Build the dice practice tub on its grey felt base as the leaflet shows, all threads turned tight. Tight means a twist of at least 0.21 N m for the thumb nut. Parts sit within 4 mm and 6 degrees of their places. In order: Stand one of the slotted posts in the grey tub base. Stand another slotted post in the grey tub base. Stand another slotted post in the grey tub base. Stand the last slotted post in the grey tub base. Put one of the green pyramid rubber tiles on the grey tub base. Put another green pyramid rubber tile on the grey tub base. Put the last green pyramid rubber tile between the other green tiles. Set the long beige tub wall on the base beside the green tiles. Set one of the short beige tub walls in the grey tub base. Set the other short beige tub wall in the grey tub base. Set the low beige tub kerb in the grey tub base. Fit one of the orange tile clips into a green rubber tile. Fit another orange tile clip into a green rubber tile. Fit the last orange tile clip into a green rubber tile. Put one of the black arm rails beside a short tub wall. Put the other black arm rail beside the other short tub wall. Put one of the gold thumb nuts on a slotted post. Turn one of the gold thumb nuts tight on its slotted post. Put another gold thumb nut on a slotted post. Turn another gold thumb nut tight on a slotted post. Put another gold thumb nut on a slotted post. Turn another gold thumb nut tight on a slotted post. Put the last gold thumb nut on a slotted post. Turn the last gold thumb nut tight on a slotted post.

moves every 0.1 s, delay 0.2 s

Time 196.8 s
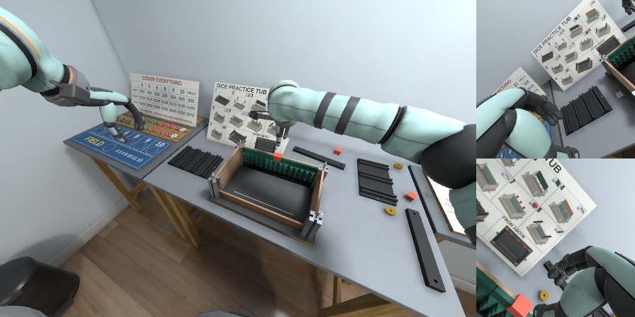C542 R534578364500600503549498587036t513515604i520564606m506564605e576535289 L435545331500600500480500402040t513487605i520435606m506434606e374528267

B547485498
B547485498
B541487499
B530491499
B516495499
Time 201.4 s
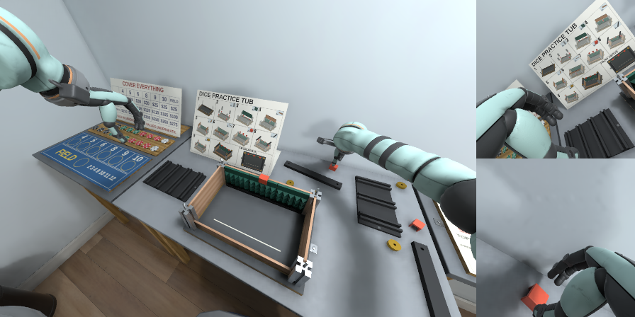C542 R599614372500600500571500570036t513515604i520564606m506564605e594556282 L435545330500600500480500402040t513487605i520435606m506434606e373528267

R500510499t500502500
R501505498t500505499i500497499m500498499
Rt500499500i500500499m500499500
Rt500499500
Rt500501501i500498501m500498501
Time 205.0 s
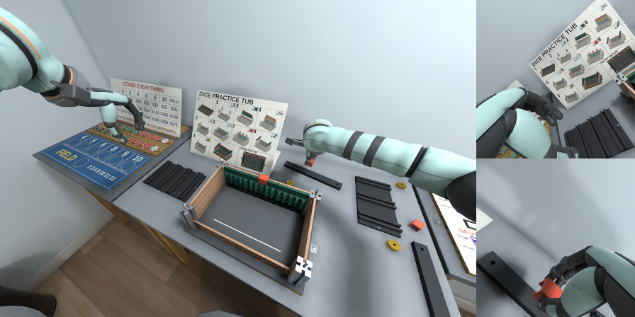C542 R563604363501600501563499578017t512524604i520554605m505554605e592549283 L435546330500600500480500402040t513487605i520435606m506434606e373528267

R452482486500495500500
R452482486500496500500
R453482487500496500500
R455482487500496500500e472488507
R457483487500496501500e471487506
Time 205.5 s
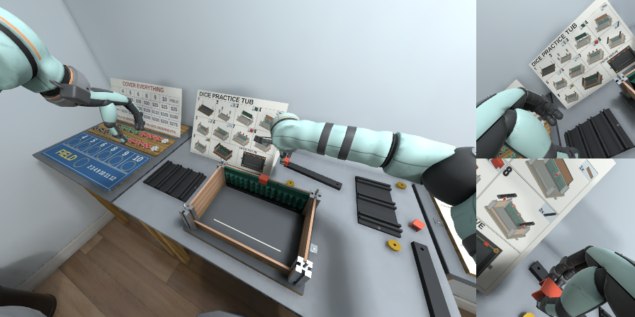C542 R536594356500600501556499583017t514524604i520554605m505554605e581543288 L435546330500600500480500402040t513487605i520435606m506434606e373528267

R464486489500496501500
R470488491500497500500
R473490492500497500500
R473490492500497501500
R473493491500497501500t501515495i498491497
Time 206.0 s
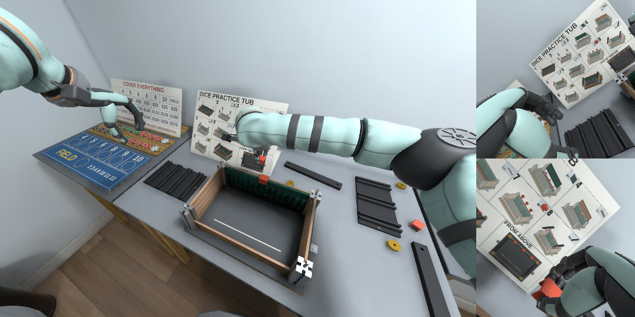C542 R514587351501600501550499587017t514524604i520554605m505554605e567537291 L435546330500600500480500402040t513487605i520435606m506434606e374528267

R473496491500498500500
R475502492500498500500
R479508493500498500500
R488512496
R497512498
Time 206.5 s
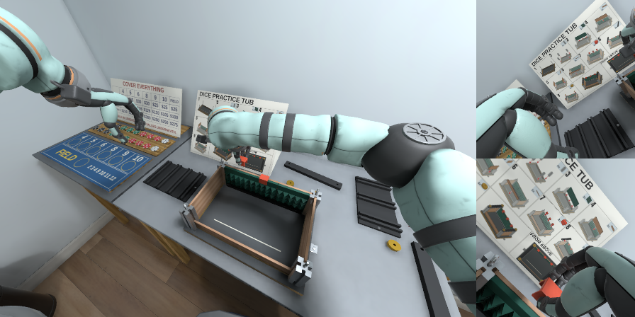C542 R497586347500600500545500589017t513524604i520554605m505554605e553536292 L435546330500600500480500402040t513487605i520435606m506434606e374528267

R501507498
hold
hold
hold
R502499501501498501500
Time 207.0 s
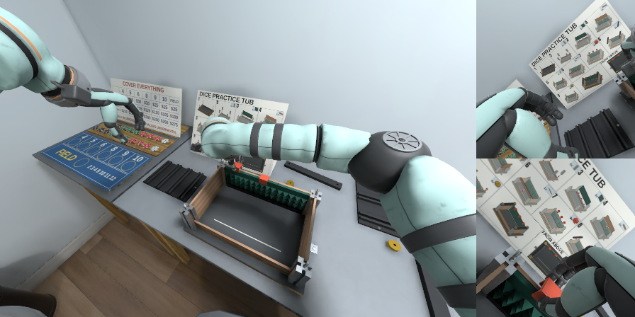C542 R495590346500600500545500589017t513524604i520554605m505554605e552539292 L435546330500600500480500402040t513487605i520435606m506434606e374528267

R503501502
R502503501500498501500
R501503500t500515495
R501504499
R501504498
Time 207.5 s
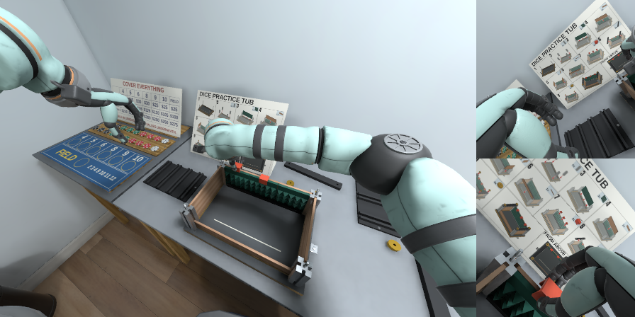C542 R496592348499600501542500591017t513524604i520554605m505554605e553540292 L435546330500600500480500402040t513487605i520435606m506434606e374528267

R501504498
R501504499
R501504499
R501503499
R501501498
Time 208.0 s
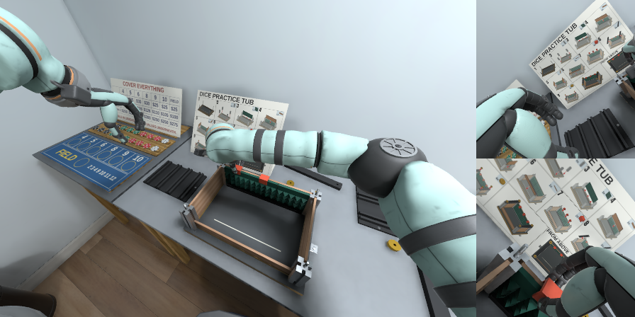C542 R496595348499600501542500591017t512524604i520554605m505554605e554542292 L435546330500600500480500402040t513487605i520435606m506434606e374528267

hold
R501499499
hold
Rt501512497i499494499m500495498
Rt500504499i500498499m500498499
Rt500499500i500501500m500501500
Rt500499500i500501500m500501500
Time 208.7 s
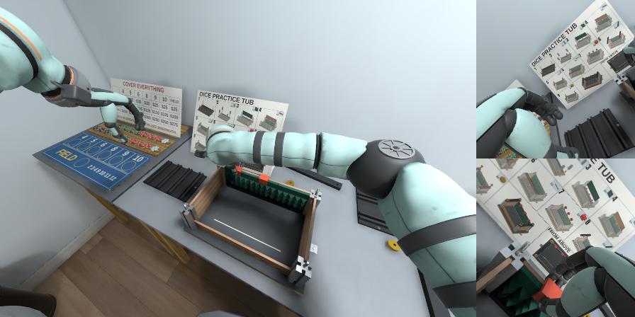C542 R496596348499600501542500591017t512524604i520554605m505554605e553543293 L435546330500600500480500402040t513487605i520435606m506434606e374528267

Rt500499500i500502500m500502500
Rt500498500i500503500m500503500
Rt500495500i500505500m500506500
Ri500505500m500505500
Rt501497500
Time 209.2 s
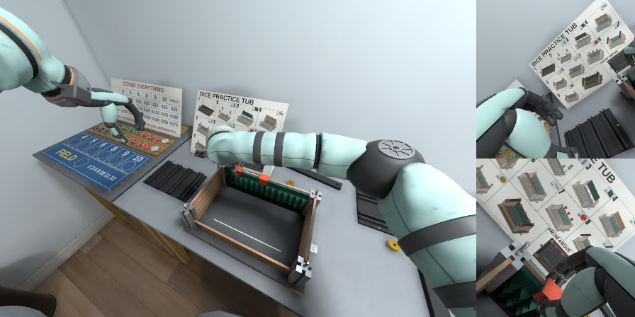C542 R496596348499600501542500591023t512521604i520557605m506557605e553543292 L435546330500600500480500402040t513487605i520435606m506434606e374528267

hold
R500497498
R500492498
R501486499
R503477499
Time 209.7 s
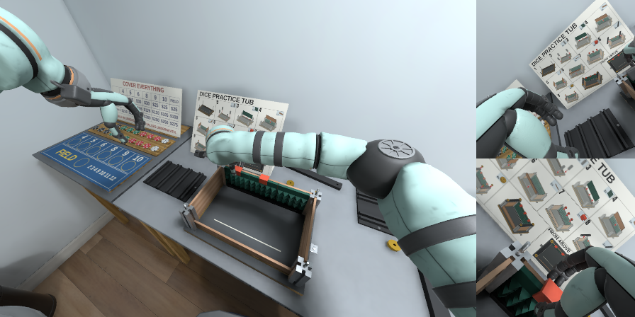C542 R495595347499600501542500591031t513517604i520561605m506561605e553542292 L435546330500600500480500402040t513487605i520435606m506434606e374528267

R506470497t500498500i500503500m500503500
R515469494500497500500
R525471491500495500500t500498500m500502500
R534479489500494500500
R539489488500492500500
